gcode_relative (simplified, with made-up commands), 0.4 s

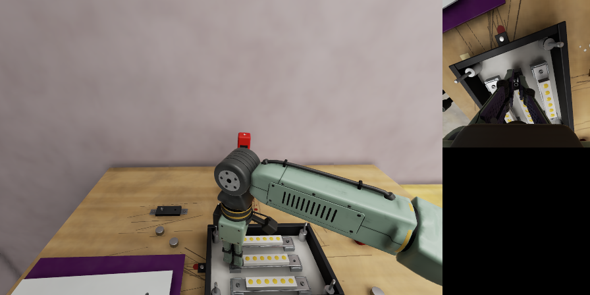R 555 -37 51, 0 0 -100, 94 -33 0, 8. Base. Camera 247 -1 514, 88 -1 -48, -1 -100 0

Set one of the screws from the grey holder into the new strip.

G91 G1 X0.1 Y0.7 Z-1.5 A0.0 B0.0 C0.0 S5.5
